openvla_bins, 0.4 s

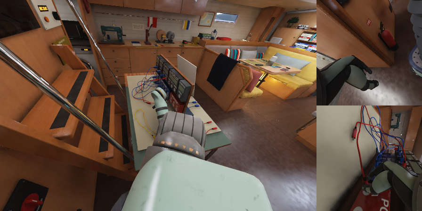R 61 -35 812, 57 46 69, -32 -65 69, 3, tips 10 27 104, 14 47 105, 5 37 55. L -265 893 289, -8 74 67, 88 36 -29, 13, tips 13 -21 105, 13 -57 105, 5 -37 62. Base. Head -72 40. Camera 1416, 8 -74 -66

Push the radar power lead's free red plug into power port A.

137 126 130 128 124 125 0 128 128 128 128 128 128 128 128 127 128 128 128 128 128 128 40 128 128 128 128 128 128 128 128 128 128 128 128 128 128
